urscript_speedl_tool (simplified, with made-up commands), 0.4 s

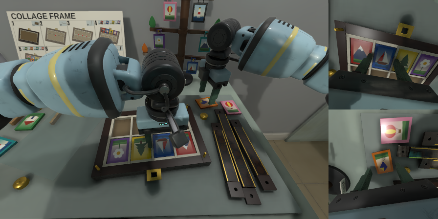R 163 316 402, 0 100 1, 26 0 -97, 66. L -4 325 203, 0 100 -1, -99 0 -12, 61. Base. Camera 371, 0 70 71, 100 0 0

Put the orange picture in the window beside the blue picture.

right: speedl(in_tool([-0.001, 0.006, 0.057, 0.00, 0.00, 0.02]), a=5)
right: rq_move(101)
left: speedl(in_tool([0.000, 0.001, -0.053, 0.00, 0.00, 0.00]), a=5)
left: rq_move(117)
set_base([0.000, 0.000, 0.000])
